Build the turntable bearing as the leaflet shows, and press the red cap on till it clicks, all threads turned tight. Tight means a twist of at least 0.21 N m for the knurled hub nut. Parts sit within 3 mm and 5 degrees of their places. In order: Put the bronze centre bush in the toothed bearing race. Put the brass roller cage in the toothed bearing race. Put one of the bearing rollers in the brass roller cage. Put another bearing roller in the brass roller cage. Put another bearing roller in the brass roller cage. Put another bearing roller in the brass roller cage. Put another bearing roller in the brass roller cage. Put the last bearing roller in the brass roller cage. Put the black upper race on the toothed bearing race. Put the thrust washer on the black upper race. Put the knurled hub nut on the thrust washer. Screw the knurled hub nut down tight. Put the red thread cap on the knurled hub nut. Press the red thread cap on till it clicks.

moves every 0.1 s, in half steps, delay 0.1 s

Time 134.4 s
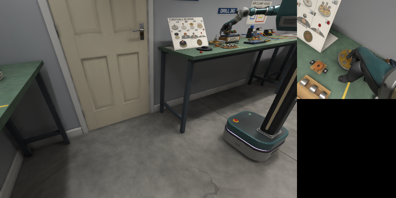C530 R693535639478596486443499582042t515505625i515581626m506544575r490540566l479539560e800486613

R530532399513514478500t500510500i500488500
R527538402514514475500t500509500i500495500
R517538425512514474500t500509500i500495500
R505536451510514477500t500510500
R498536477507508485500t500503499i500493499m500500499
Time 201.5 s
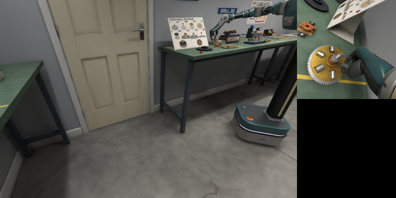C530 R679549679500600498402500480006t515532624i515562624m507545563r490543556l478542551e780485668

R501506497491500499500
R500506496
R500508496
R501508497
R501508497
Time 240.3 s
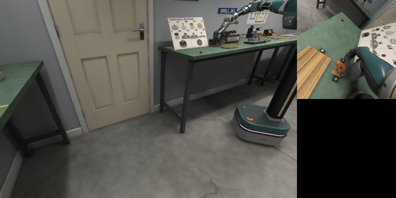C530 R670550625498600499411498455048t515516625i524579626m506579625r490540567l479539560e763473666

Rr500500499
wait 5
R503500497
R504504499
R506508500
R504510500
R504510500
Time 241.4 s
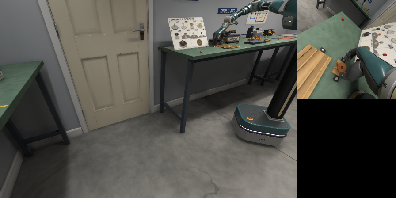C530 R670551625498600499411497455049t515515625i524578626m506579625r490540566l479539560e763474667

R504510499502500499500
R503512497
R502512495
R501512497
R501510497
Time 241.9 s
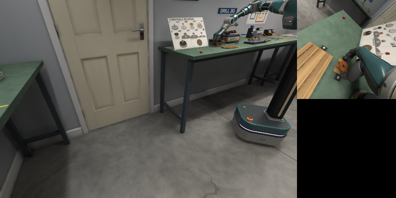C530 R671554625498600499411498455049t515515625i524578626m506579625r490540566l479539560e763475666

R501510497
R501510497
R501510497e505514502
R503510497e505518502
R503498497e500498500
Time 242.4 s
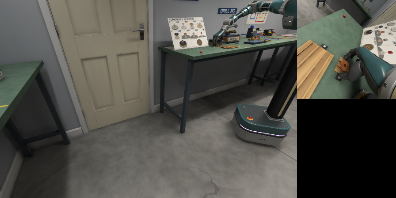C530 R670557625498600499411498455049t515515625i524578626m506579625r490540566l479539560e762476666

hold
hold
hold
hold
hold
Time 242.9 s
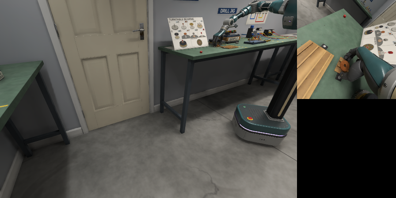C530 R671557625498600499411498455049t515515625i524578626m506579625r490540566l479539560e762476666

hold
R501498497499500503500t500503500i500497500m500497500
Rt500508500i500495500m500492500
Rt500505500i500495500m500490500
Rt500505500i500494500m500495500
Rt500505500i500494500m500499500
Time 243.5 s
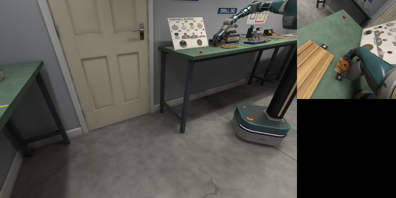C530 R671556625497600499411497455038t515520625i524574626m506572625r490540566l479539560e763476667

Rt500505499i500499499m500499499l500500499
Rt501509498i500498499m500496499r500501498l501500497
Rt501511498i499496499m500495499r500500497
Rt501510498i499495499r500500497l501501497
Rt500511498i499493499m500493498r500500497l501500497
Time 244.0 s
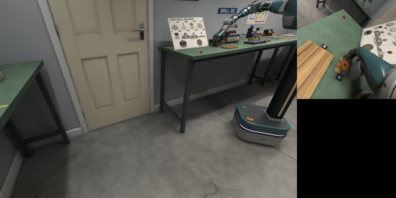C530 R671556625497600499411497455034t515522624i524572625m506571625r490540564l479539557e762476667

Rr500500497l500500498
Rt501512498r500500497l500500498
Rt501513497r500500497l500500498
R501496497i499493499m499493498l500501498
R502476499r500501497l500501498
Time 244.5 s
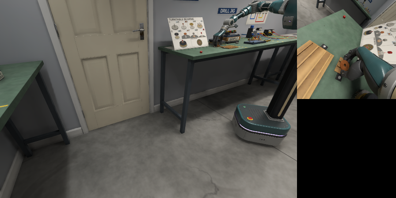C530 R671556625497600499411497455034t515522624i524571625m507570625r490540560l479540554e762476667

R503452501500502500500t501513497
R506434517500514500500t501514497m500493498l500501499
R511430534502524499500r499501499l500501499
R514440548502532499500t501515497i499492498m500492498
R514454553500536500500t501516496r500502499
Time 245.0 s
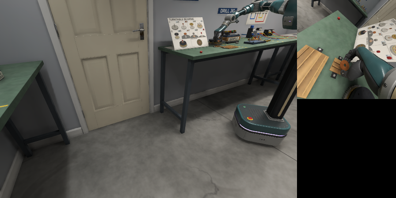C530 R672545629497600499407497463033t515522624i524571626m506570625r490541557l478541552e769474667

R514468553500538500500e537498501
R514472553500538500500e534494500
R514474554500538500500e530500499
R514474554502538499500
R514476554502538499500
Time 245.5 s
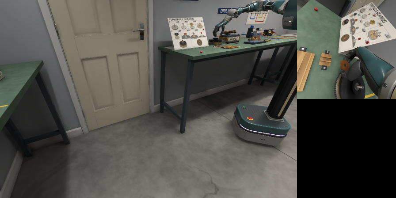C530 R675536643497600500400497495033t515523624i524571625m506570625r490543556l478542551e779473668

R514474554502538499500
R514474554500538500500
R514474554500538500500
R514476554502538499500
R514476553502536499500
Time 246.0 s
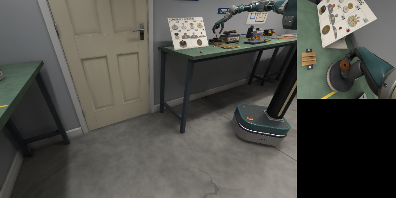C530 R678530658497600500404497528033t515523624i524571625m506570625r490543556l478542551e784474668

R512478549500534500500
R512484543500530500500
R508500527502520499500
R504514511502510499500
R503514501
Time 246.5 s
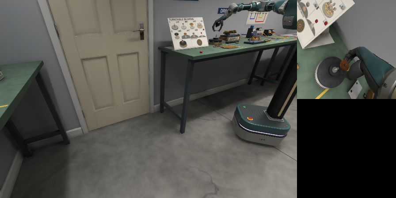C530 R681526670498600501415498553033t515523624i524571625m506570625r490543556l478542551e786474667

hold
hold
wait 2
Rt500515496m501492497
hold
hold
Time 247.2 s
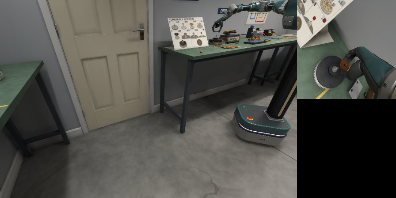C530 R681528671498600502416498554033t515522624i524571625m506570625r490543556l478542551e786475667

R500500496
R501502491
R502504489
R504504488
R504506488
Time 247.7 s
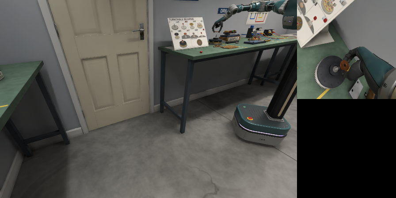C530 R681529670498600502416498554033t515522624i524571625m507570625r490543556l478542551e786475668

R503506486
R504506488
R503506490
R502508495
R500510496
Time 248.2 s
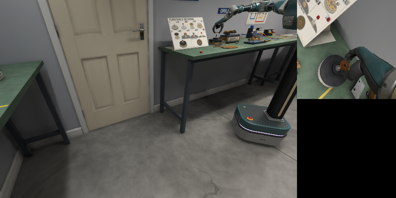C530 R682531668498600502416498554033t515522624i524571625m507570625r490543556l478542551e786475668

R501512497
R501510497
R501508497t502516497
R501506497
R501504497
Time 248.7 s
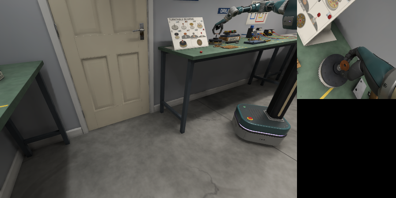C530 R682534667498600502416498554033t515522624i524571625m507570625r490543556l478542551e785476668

R501502497
R501502497
R501502497
R501502497e497494499
R501502497
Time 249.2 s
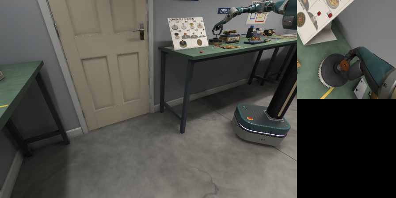C530 R682535668498600502416498554033t515522624i524571625m507570625r490543556l478542551e785476668

R500502496
hold
R503504497
R503506497
R503510497
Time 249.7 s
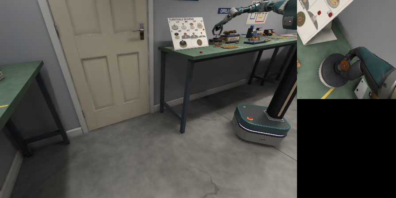C530 R682536668498600502416498554033t515522624i524571625m507570625r490543556l478542551e785475668

R500508496
R500508496
R501510497
R501510497
R501510497
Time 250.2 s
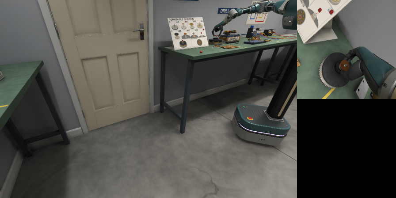C530 R682539667498600502416498554033t515522624i524571625m507570625r490543556l478542551e785476668

R501508497
R501510497
R501510497
R501510497
R501508497
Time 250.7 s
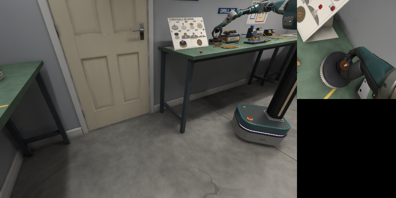C530 R682542667498600502416498554033t515522624i524571625m507570625r490543556l478542551e784476668

R501498497
hold
hold
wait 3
Rt501512498i499495499m499494498
Rt500504500i500498500m500498500
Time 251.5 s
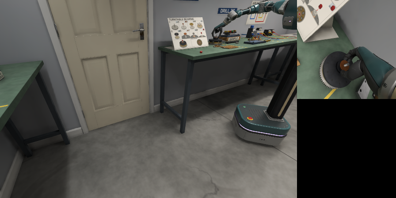C530 R682542668498600502416498554033t515522624i524571625m507570625r490543556l478542551e784476668

Rt500499500i500501500m500501500
Rt500499500i500501500
Rt500499500i500502500m500502500
Rt500498500i500502500m500502500
Rt500495500i500506500m500507500r500499501l500499501
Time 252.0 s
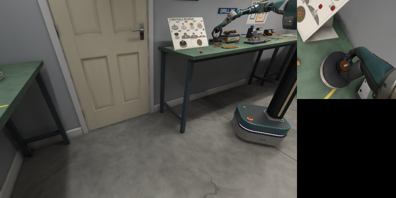C530 R682542667498600502416498554037t515520625i524572625m507571625r490543556l478542551e784476668

Rt500495500m500507500r500499502l500499504
Rr500498506l500499503
Rr500499504l501499505
R501496497r500497504l501499504
R503486497r500498503l501499504
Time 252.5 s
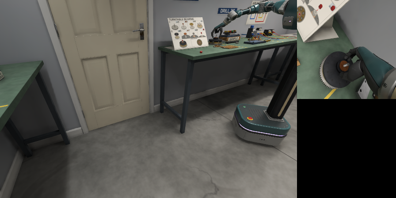C530 R682542667498600502416498554049t515515625i524578625m507579625r490541561l478540555e784476668

R503474497r500499503
R501466497
R500468496l500500501
R500480496r500501501
hold
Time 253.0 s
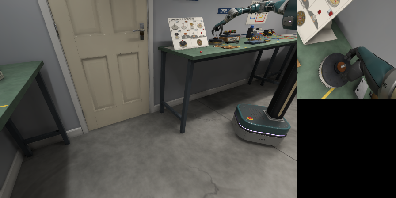C530 R682536667498600502416498554049t515514625i524578625m507579625r490539564l479539559e785476668

R501498497r500501501
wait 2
Rt500497500i499505501m499495498
Rt500489501i497513502m498482489
Rt500480500i494521500m499470471
Rt501478498i494520497m501472458
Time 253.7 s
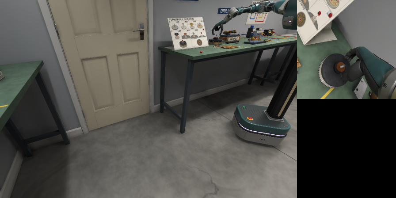C530 R682535667498600502416498554053t515511625i523585627m505571621r490540566l479539560e785476668

Rt501485497i495513496m502486466
Rt500492498i497506498m501495480
Rm500499492
hold
hold
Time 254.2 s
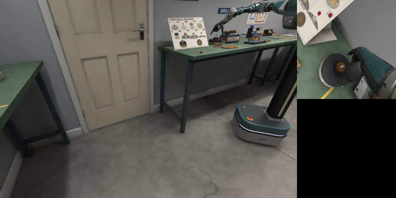C530 R682535667498600502416498554072t515488623i515606624m506544576r490540566l479539560e785476668

hold
Ri501500500m500500504
Ri504500500m499504522
Ri507501500m499527542
Ri507502500m500552543
Rm501555526
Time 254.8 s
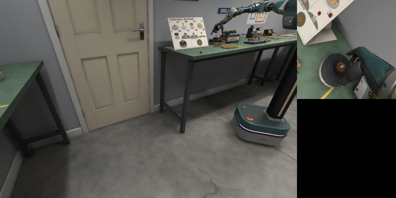C530 R682535667498600502416498554078t515488623i521603625m505558610r490540566l479539560e785476668

Rm501536507
Rm501516500
hold
hold
R504480500500496500500
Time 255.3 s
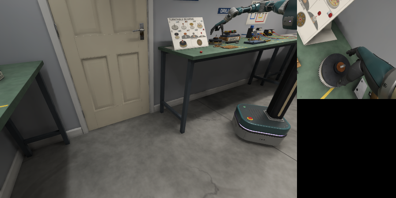C530 R682535667498600502416498554096t515487623i524606624m506606626r490540566l479539560e785476668

R509466507500490500500
R520472518500480500500
R528496528500472500500t500508502i500497501m500497500
R534510532500466500500t500513502i500492501m500492500
R536514527500464500500t500516501i500489501m500489500
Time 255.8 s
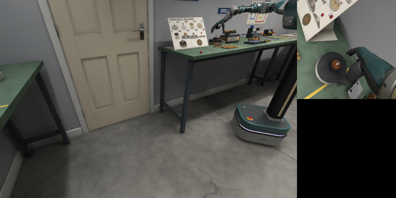C530 R686532672498600501409498540096t515492624i524604625m506604626r490540566l479539560e791478667

R541514519500462500500t500511500i500488500m500489500
R548514508500462500500t500509500i500489500m500489500
R551514500500462500500t500511500i500489500m500488500
R552516495500462500500t500506500i500489500m500488500
R554516495499462498500t500504500i500496500m500495500
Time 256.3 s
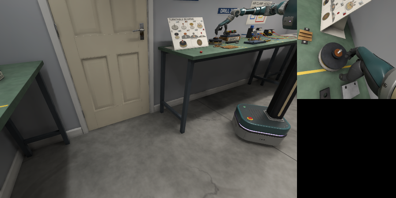C530 R697536675498600500400498509059t515511625i524584626m506586626r490540566l479539560e803484664

R554516495499462498500t500503500i500496500m500495500
R554514495502462499500e533522485
R554514495502462499500t500500499i500498500m500498500e529528485
R554514495500462500500t500506499i500495499m500496499r500500499l500500499e525524486
R552514495500462500500t500501500i500499500m500499500r500500501l501500500
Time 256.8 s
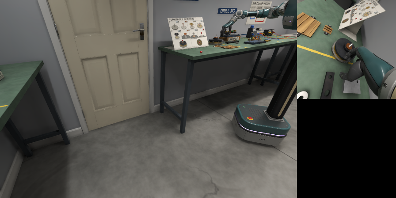C530 R710539675498600500403499476049t515514624i524579626m506579626r490540566l479539560e812489661

R554516495499462498500l501500500
R553514493499462498500i500502500m500501500
R556516490499462498500
R560516484502462499500
R565516473502462499500
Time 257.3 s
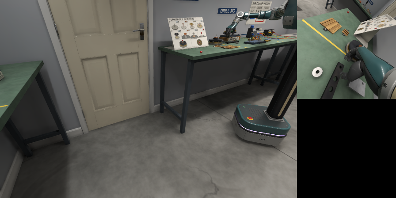C530 R724544673499600499416499445047t515516625i524578625m506578625r491540566l479539559e817493658

R568514464501462497500e532526477
R564514461499466498500e530522478
R556516466499472498500e528518479
R538524477499480498500
R518528487
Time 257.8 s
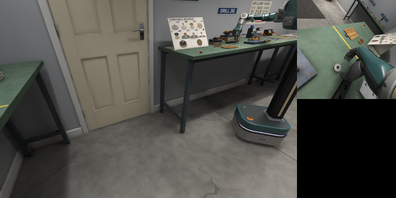C530 R740548666500600500436500423048t515516625i524578625m506578625r491540566l479539559e825498652

R506520493500496500500
hold
hold
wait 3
R497500499
hold
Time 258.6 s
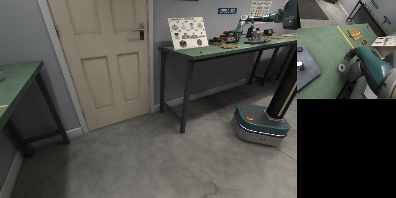C530 R741552665500600500438500421048t515516625i524578625m506578625r491540566l479539559e826499651

hold
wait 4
R502502499
R503504501
R504508500
R504508500
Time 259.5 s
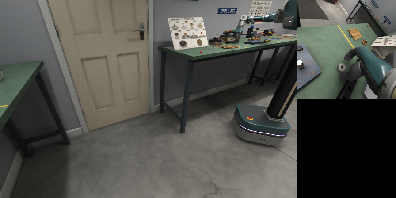C530 R741552665499600500438500421048t515516625i524578625m506578625r491540566l479539559e826498651

R504510500
R502510499
R502510499
R499510498
R499510498
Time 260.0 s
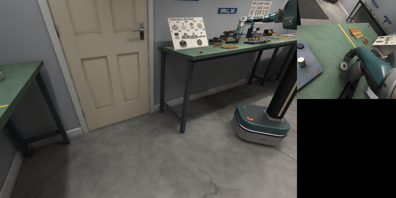C530 R742555666500600500438500421048t515516625i524578625m506578625r491540566l479539559e826498651

R499510498
R501510497
R501510497
R501510497
R499510498
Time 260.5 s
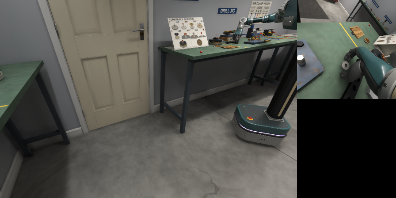C530 R742558666500600500438500421048t515516624i524578625m506578625r491540566l479539559e826498651

R501498497
R502498499
hold
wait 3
R499496496
R497494497501500497500t500503500i500497500m500498500
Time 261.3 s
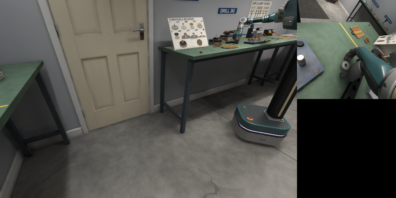C530 R742558666500600500438500421048t515515625i524578625m506578625r491540566l479539559e826498651

Rt500509500i500492500m500492500
Rt500512500i500488500m500488500
Rt500512500i500488500m500488500
Rt500502499i500500499m500500499r500500499
Rt501505498i499500499m500501499r499500498l500500499
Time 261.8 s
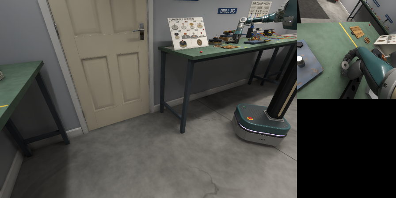C530 R741557666501600500438501421027t515525625i524568626m506567625r491540566l479539559e826498652

Rt501512496i499497498m500498498r500500497l500500497
Rt501513496i499493498m500495498r500500497
Rt501513497i499491498m500493498r500500497l500500497
Rr500500497
Rr500500497l501501498
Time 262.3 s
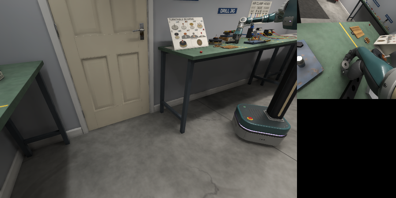C530 R742557666501600500438501421025t515528623i523569625m506568624r490540563l479539556e826498652

Rt501508498i500494499m500497499r500500497l501501498
Rr500500497l500501498
R501494497l500500498
R499474498r500501498l500500498
R495450498t501510498i499494499m500496499l500501498
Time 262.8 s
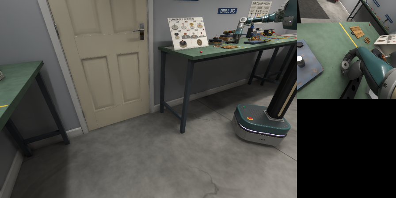C530 R742557666501600500438501421026t515527624i524568625m507567624r491540558l479540553e826498652

R478426498
R454414498500502500500i499493499m499495499r499501499
R427420500t501512497i499492498m499494498
R408434501500502500500t501514496r499501499l500501500
R394450502t502515496i498491498m500494498r500502499
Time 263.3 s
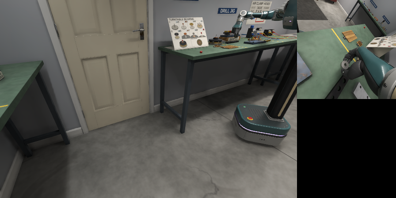C530 R733540666501600500437501422025t515527624i524568625m506567624r490541557l478541551e820493656

R389460501499504503500t502516496m500494498
R389468501
R389468501501504502500
R389468501e396442518
R389468501501504502500e397446511
